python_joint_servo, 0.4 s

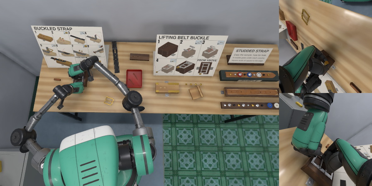R joints 91 0 -63 46 104 -68 -56, 603 151 65, -1 26 -97, -3 97 26, 0, tips 21 44 81, 18 42 122, 6 43 74, -10 40 66, -22 38 60. L joints 76 50 -56 115 65 -80 -65, 561 160 51, 68 31 -67, 15 84 53, 2, tips 16 -35 124, 16 -59 125, 6 -44 66, -9 -40 58, -21 -40 53. Torso joints 169. Base. Camera 121 -187 1149, 28 -5 -96, -17 -99 1
right.servo_j([1.584, -0.006, -1.096, 0.802, 1.810, -1.184, -0.973])
right.gripper.move(0.000)
right.move_thumb(0.021, 0.044, 0.081)
right.move_index(0.018, 0.042, 0.122)
right.move_middle(0.006, 0.043, 0.074)
right.move_ring(-0.010, 0.040, 0.066)
right.move_little(-0.022, 0.038, 0.060)
left.servo_j([1.321, 0.876, -0.983, 2.002, 1.130, -1.394, -1.138])
left.gripper.move(0.002)
left.move_thumb(0.016, -0.035, 0.124)
left.move_index(0.016, -0.059, 0.125)
left.move_middle(0.006, -0.044, 0.066)
left.move_ring(-0.009, -0.040, 0.058)
left.move_little(-0.021, -0.040, 0.053)
torso.move(0.169)
base.move(0.000, 0.000, 0.000)

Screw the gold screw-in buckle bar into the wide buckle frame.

right.servo_j([1.580, -0.003, -1.098, 0.795, 1.807, -1.187, -0.982])
right.move_index(0.020, 0.035, 0.118)
left.servo_j([1.416, 0.749, -1.133, 1.996, 0.914, -1.604, -1.115])
left.gripper.move(0.000)
left.move_thumb(0.016, -0.047, 0.120)
left.move_index(0.017, -0.050, 0.122)
left.move_middle(0.006, -0.045, 0.063)
left.move_ring(-0.010, -0.041, 0.057)
left.move_little(-0.021, -0.040, 0.052)
